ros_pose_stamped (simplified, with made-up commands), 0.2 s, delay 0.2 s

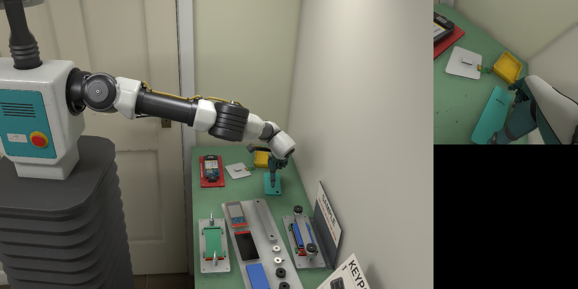R 303 -663 51, 0 -1 -100, 100 2 0, 73, tips 15 -13 123, 15 105 124, 6 45 77, -10 40 70, -21 39 62. Base. Camera -948 -572 986, 83 8 -55, 10 -100 1
pose: {position: {x: 0.3025, y: -0.6632, z: 0.0513}, orientation: {x: 0.700, y: 0.714, z: -0.004, w: 0.002}}
gripper: {position: 0.0727}
thumb: {thumb_x: 0.0153, thumb_y: -0.0127, thumb_z: 0.1228}
index: {index_x: 0.0152, index_y: 0.1054, index_z: 0.1238}
middle: {middle_x: 0.0060, middle_y: 0.0445, middle_z: 0.0767}
ring: {ring_x: -0.0104, ring_y: 0.0405, ring_z: 0.0700}
little: {little_x: -0.0215, little_y: 0.0391, little_z: 0.0617}
base: {forward: 0.0000, left: 0.0000, turn_left: 0.000}

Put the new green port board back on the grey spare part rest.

pose: {position: {x: 0.3200, y: -0.6418, z: 0.0500}, orientation: {x: 0.654, y: 0.756, z: -0.002, w: 0.001}}
gripper: {position: 0.0433}
thumb: {thumb_x: 0.0154, thumb_y: 0.0082, thumb_z: 0.1177}
index: {index_x: 0.0152, index_y: 0.0855, index_z: 0.1187}
middle: {middle_x: 0.0064, middle_y: 0.0433, middle_z: 0.0742}
ring: {ring_x: -0.0096, ring_y: 0.0405, ring_z: 0.0661}
little: {little_x: -0.0215, little_y: 0.0386, little_z: 0.0593}
